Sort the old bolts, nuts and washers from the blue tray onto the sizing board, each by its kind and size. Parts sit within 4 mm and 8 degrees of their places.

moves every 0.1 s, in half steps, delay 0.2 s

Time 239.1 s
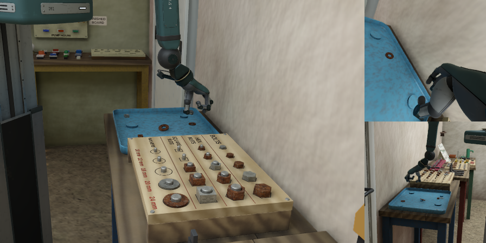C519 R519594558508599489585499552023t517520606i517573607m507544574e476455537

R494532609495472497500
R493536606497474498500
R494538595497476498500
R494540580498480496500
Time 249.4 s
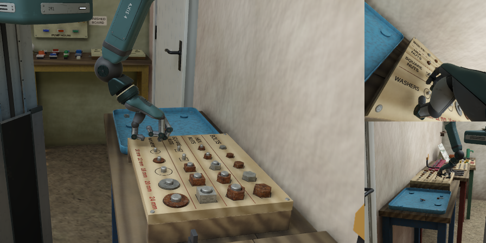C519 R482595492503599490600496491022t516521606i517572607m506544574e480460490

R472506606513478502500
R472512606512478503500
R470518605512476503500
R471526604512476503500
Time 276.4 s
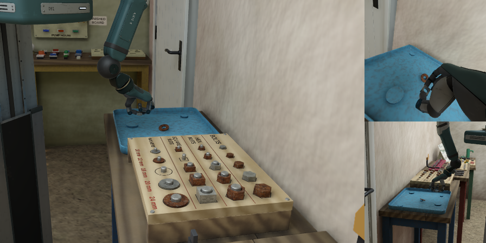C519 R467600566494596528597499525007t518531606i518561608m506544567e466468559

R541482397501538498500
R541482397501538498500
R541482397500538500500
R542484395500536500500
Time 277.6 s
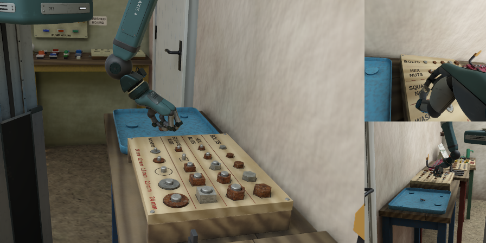C519 R494591503517595527586500449007t518531606i518561608m506544565e481457499

R538498398499524497500
R533500409501522498500
R527504421500518500500
R518512445500510500500
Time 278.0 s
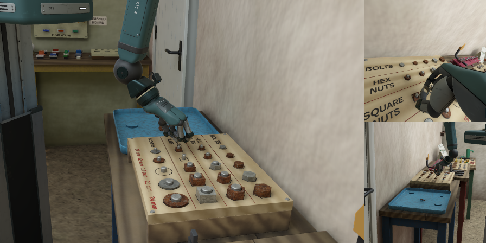C519 R503591482522594524575499434007t518531606i518561608m506544565e478455484

R510518468498506499500
R503514485t500500499i500497499m500500501
Rm500500502
hold
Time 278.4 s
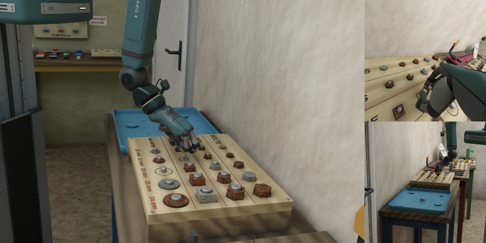C519 R507593472524594523570499428007t518531606i518561608m506544565e475457477

Rm500500502
hold
R501504503497494505500
R501506506493488507500
R501510506494488506500
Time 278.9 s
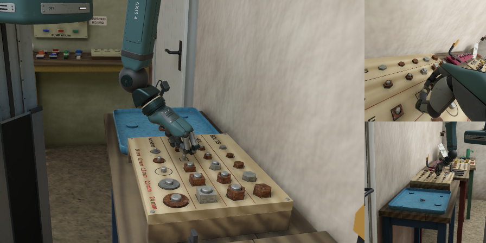C519 R507594471524594522570499428007t518530606i518561608m506544567e475457476

R499514504495492504500
R501520503498494503500
R500522500498496503500
R500516500495492504500
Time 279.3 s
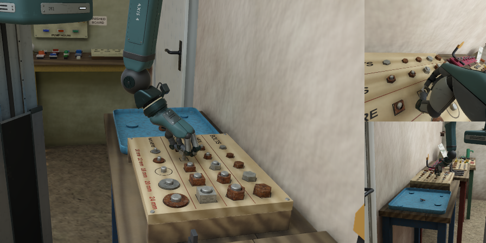C519 R507596472519596520575499434007t518530606i518561608m506544567e476459477

R500506500490484508500
R500500500485476512500
R502498501482472512500
R502498501481470511500
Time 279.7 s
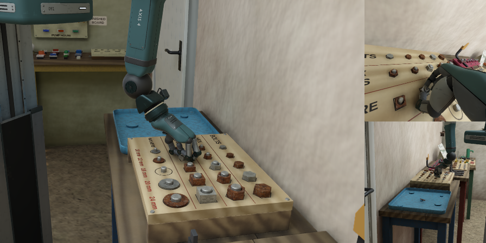C519 R507599472514598517579499439007t518530606i518561608m506544567e476461477

R499498502481468511500
R499500502479468510500
R502500501480468508500
R502498501478468507500
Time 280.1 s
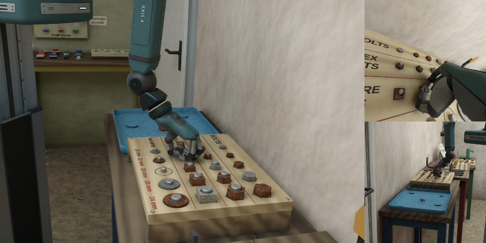C519 R506599472503600504591499458007t518530606i518561608m506544567e476459478

R500498500478468504500
R499500502478468504500
R499500502478470504500
R499498502477470502500
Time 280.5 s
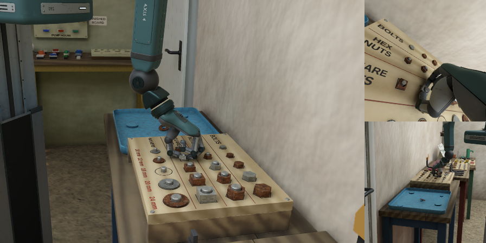C519 R506599471499599488598499481007t518530606i518561608m506544567e477459480

R499498502476470500500
R499500502474470499500
R499500502473472497500
R499502502475474495500
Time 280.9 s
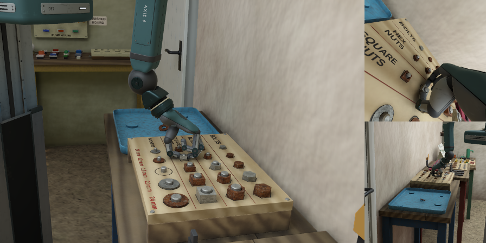C519 R506599471502596471600499504007t518530606i518561608m506544567e478459481

R499502502476476496500
R499502502481482497500
R499502502486488495500
R500500500492494497500
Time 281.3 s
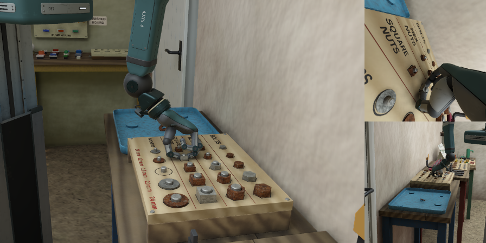C519 R507599471512588455597499524007t518530606i518561608m506544567e478463483

R500500500
hold
hold
Ri500498499
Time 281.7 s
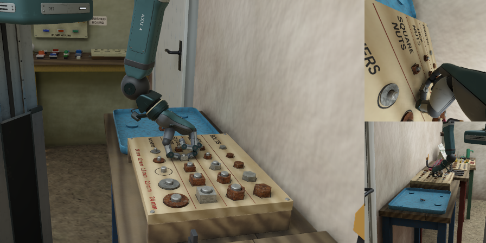C519 R507599471517585450595499530007t518530606i518561608m506544567e479464483

Ri500499500
Rt500499500i500501500
Rt500496501i500503500
Rt499495501i499504500
Rt500497500
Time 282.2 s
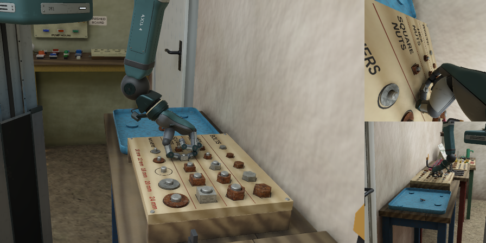C519 R507599471517585450596499530008t518530606i518561608m506544567e479464483

Rt500500499
Ri500501500
hold
hold
R500484500
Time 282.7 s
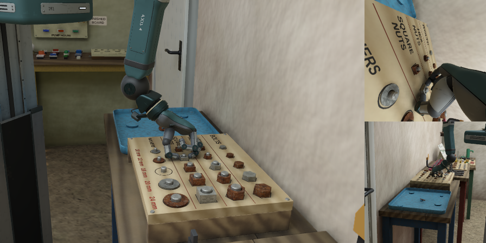C519 R507599471517585450596499530013t518527606i517566608m506544567e479464483

R500466500
R500456500i500502500m500499503
R498458499t500500501m500499505
R498474499m500500505
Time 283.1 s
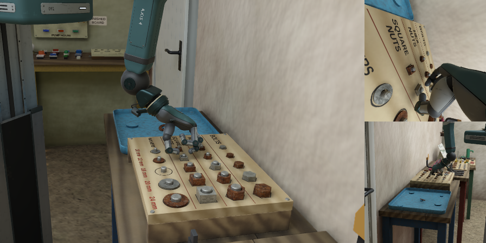C519 R507594471517585450596499530013t518527606i517566608m506544568e478461483

hold
Rm500500502
hold
hold
Rt500497504i499503505
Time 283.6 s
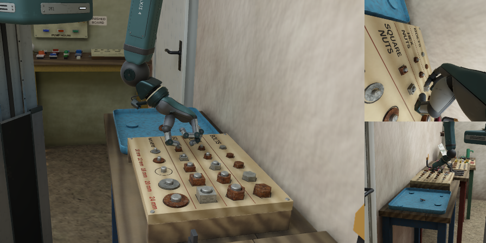C519 R507590471517585450596499530014t518527607i517568608m506543574e477455483

Rt500488513i497515514
Rt500475517i498529516
Rt499468512i499532509
Rt500474504
Rt498486499i501509498
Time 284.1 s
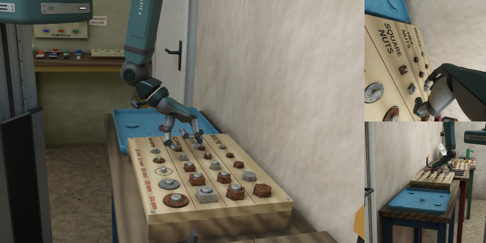C519 R507590471517585450596499530034t518515619i514584623m506543574e477455483

Rt498494498
Rt498497499
hold
Ri500503499
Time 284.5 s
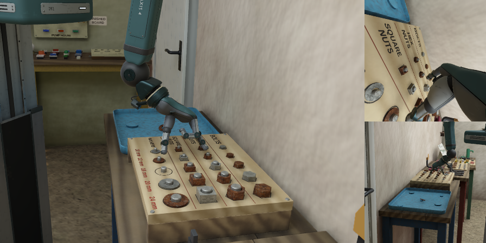C519 R507590471517585450596499530068t516490623i515603625m506543574e477455483

R499500504t500511502i500494501
R498498518503498499500t500518502i500488501
R495496535504496501500t500516501
R492494558510496500500t500511500i500494499
R489494577513494499500t500511500i500494499
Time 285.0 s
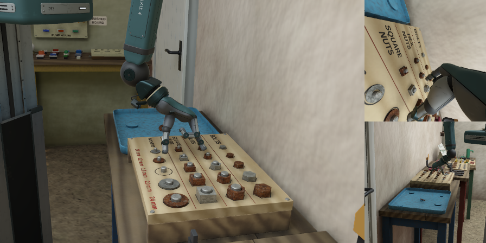C519 R506590472517585451595498530058t515497625i515596627m506543574e478455484

R487494590513492499500t500513500i500491500
R487492598516490498500t500512500i500490500
R488492603517490500500t500510500i500489500
R487494605516490501500t500508500i500489500
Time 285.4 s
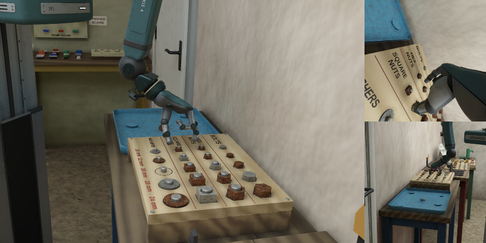C519 R504588487519589458594495534037t515512625i515585626m506543574e480454494

R487496605515488503500t500504500i500491500
R487498605515488503500t500503499i500494499
R487498605517488504500t500503500i500495500
R487500605517488504500t500504499i500495499
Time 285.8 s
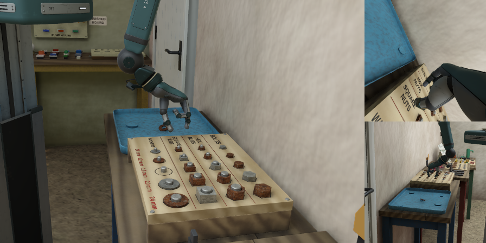C519 R501587509522593471591492541020t515523625i516572626m506543574e481452510

R487502605517488504500t501509498i501490498m500500498
R486504604515488506500t500502499i500497499m500500501
R486508604514490507500t500505499i500495499m500500499
R488514603514490507500t499496501i499505501m500500501
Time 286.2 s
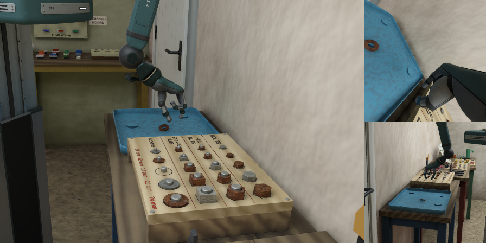C519 R499587531521596483587489547011t515528624i516565625m506543573e479452526

R488520603514490507500
R487526602514492507500
R489530599514492507500
R488534596512492508500
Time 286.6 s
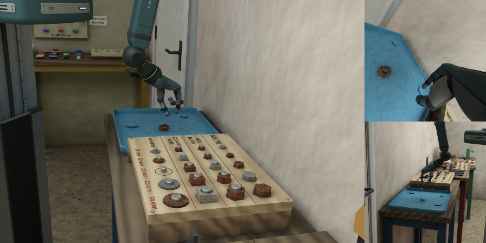C519 R496590553516599494584489553011t515528624i515566625m507543574e474453541

R489538584510494507500
R490540568508496506500
R494542542505498503500
R497538519
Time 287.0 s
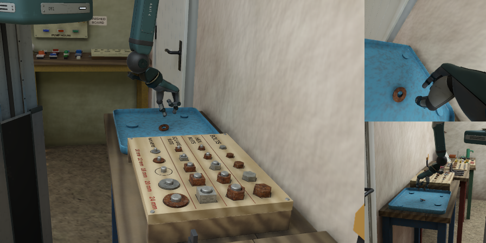C519 R493598573511599503582489556014t515526624i515567625m507543574e469460553

R498524506502500501500
hold
R497500501
hold
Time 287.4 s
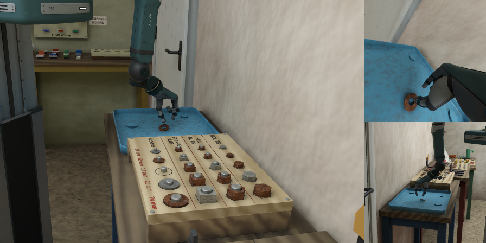C519 R492605579509599506582490557014t515526624i515567625m507543574e468468557

hold
hold
R500512500
R501524503
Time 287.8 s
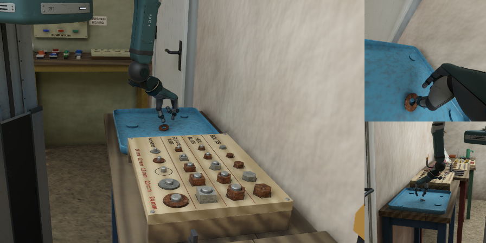C519 R492605579508599506582490557014t515526624i515567625m507543574e467468557

R501526503
R500522500
R492516494
R485512487
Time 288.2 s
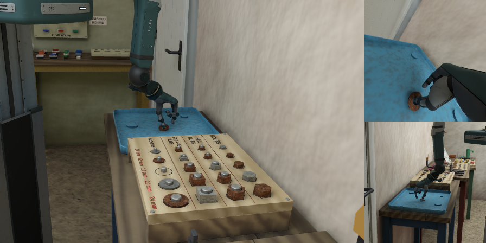C519 R492610579508599506582490557014t515526624i515567625m507543574e467472557

R480508484
R478504485
R483494489
R487482491
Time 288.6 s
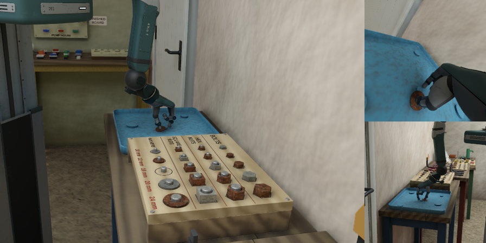C519 R489612577508599506582490557014t515526624i515567625m507543574e467475557

R493474496i500499500
R498472499
R500480500
hold
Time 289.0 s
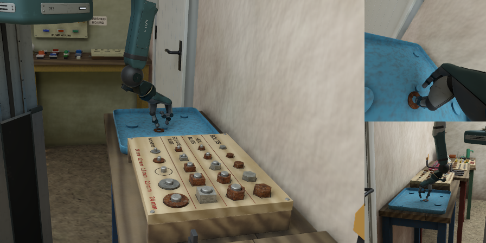C519 R487608575509599506582489557014t515526624i515567625m507543574e467472557

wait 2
Rt500499501i499502501
Rt500491502i499510502
Rt500480502i499525501
Rt500468499i499529499
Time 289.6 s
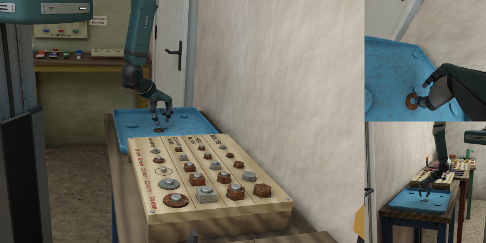C519 R487607575508599506582490557016t515525625i515569626m507543574e467469557

Rt501473498i501527497
Rt501483497
Rt500491498
hold
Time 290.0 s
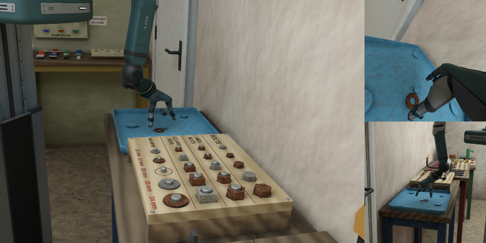C519 R487607575508599506582490557064t515494625i514602625m507543574e467469557

hold
hold
R499502497503506502500t500508501i500495501
R499506497508512506500t501516501i500487501
R498508496512518511500t500515499
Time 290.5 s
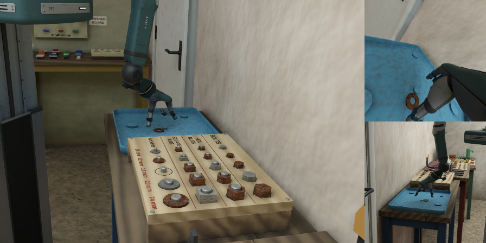C519 R487607575508599506582490557070t515488623i515603624m507543574e467469557

R496510495515522513500t500512494i500493498
R494512494517526514500t500511487i500493489
R496512492519528515500t501511484i501489482
R496512492518528517500t501507493i500493492
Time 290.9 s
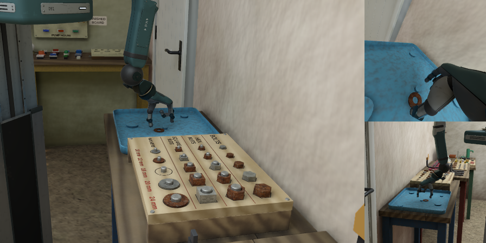C519 R486608575503599513589491545046t515505622i515590626m507543574e468471556

R496512492516526516500t499504499i500495497m500500499
R497510493512522511500t499499500i499500500m500500501
R498506496510514507500t499503498i500496497m500500499
R498502499505508503500t500506497i501494497m500500497
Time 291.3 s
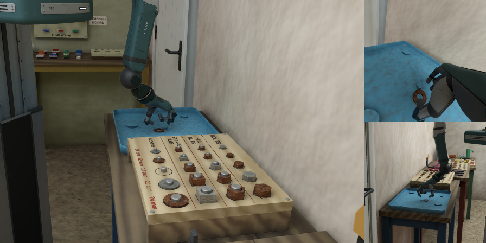C519 R485611574496597526597498525031t516516611i516579614m507543574e469474555

Rt500508498i501492498
Rt500497501i500503500m500500502
Rt501501498i501500496m500500501
Rt501495498i500505497m500500503
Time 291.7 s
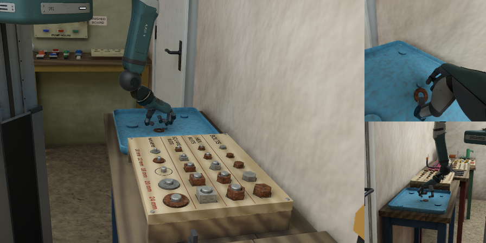C519 R484612574494595531598500518022t515521608i516573610m507543571e469475555

R500502500
R498514499
R498524499
R498520499
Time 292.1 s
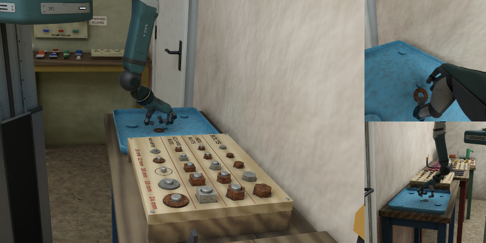C519 R484612574494595530598500518027t516518607i516576607m507543574e469475555

R500508500
R501510498
R501516498
R500514500
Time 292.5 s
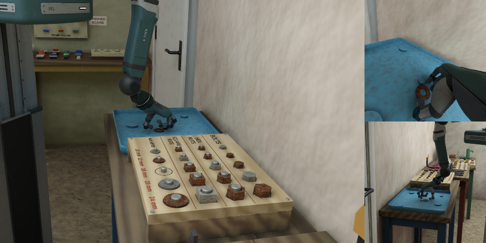C519 R484615573494595530598500518029t516516607i516577607m507543574e469479555

R500504500
Rt499499500
hold
Rt500505500i500495501
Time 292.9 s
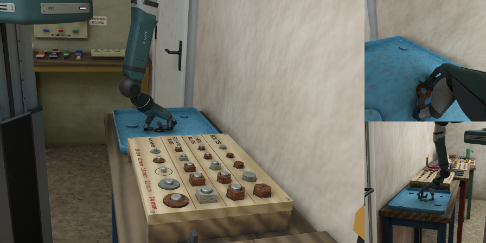C519 R484617573494595530598500518028t517517607i516577607m507543574e468481554

hold
Ri500495500
Rt500503500i500495500
Ri501495500
Rt500502500i501495500
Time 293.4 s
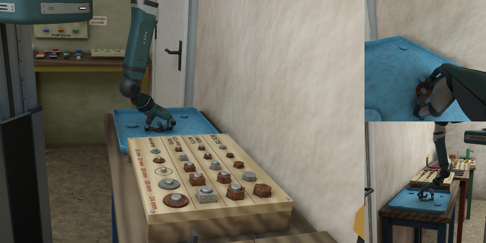C519 R484617573494595530598500518022t517521607i516573608m507543574e469481554

Rt499499500i500499500
Rt499501499i500497498m500500498
Rt500503499m500500497
R498496499m500500497
